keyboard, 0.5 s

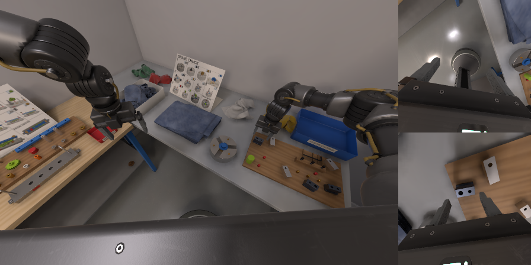R 360 624 447, 0 100 0, 85 0 -53, 68. L -261 393 292, 0 100 0, 96 0 27, 110. Base. Camera 714, 0 80 60, 100 0 0

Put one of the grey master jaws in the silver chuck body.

R> d3 f9 w1 e1
